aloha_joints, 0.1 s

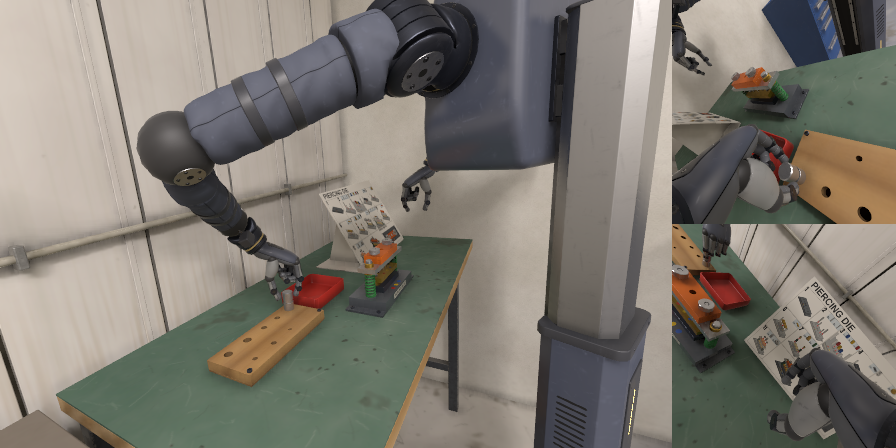R joints 28 72 -47 124 61 -50 8, 431 -251 1014, -1 -4 -100, 76 65 -3, 25, tips 15 19 124, 15 75 125, 7 44 74, -10 41 66, -21 39 60. L joints 53 58 -85 87 -67 58 87, 420 264 887, 0 0 -100, 26 96 0, 16, tips 15 -24 124, 15 -68 126, 6 -43 74, -10 -40 66, -21 -39 60. Torso joints 844. Base. Camera -240 598 1206, 78 -59 -21, -62 -78 -8
[0.925, 1.012, -1.488, 1.524, -1.175, 1.016, 1.510, 0.17, 0.015, -0.024, 0.124, 0.015, -0.068, 0.126, 0.006, -0.043, 0.074, -0.010, -0.040, 0.066, -0.021, -0.039, 0.060, 0.492, 1.252, -0.823, 2.166, 1.064, -0.875, 0.134, 0.26, 0.015, 0.019, 0.124, 0.015, 0.075, 0.125, 0.007, 0.044, 0.074, -0.010, 0.041, 0.066, -0.021, 0.039, 0.060, 0.844, 0.000, 0.000, 0.000]

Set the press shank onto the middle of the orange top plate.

[0.925, 1.012, -1.488, 1.523, -1.175, 1.016, 1.510, 0.10, 0.015, -0.028, 0.124, 0.015, -0.061, 0.126, 0.006, -0.043, 0.075, -0.010, -0.040, 0.067, -0.021, -0.039, 0.060, 0.492, 1.251, -0.823, 2.166, 1.064, -0.876, 0.135, 0.26, 0.015, 0.019, 0.125, 0.015, 0.075, 0.125, 0.007, 0.044, 0.074, -0.010, 0.040, 0.065, -0.021, 0.040, 0.060, 0.844, 0.000, 0.000, 0.000]
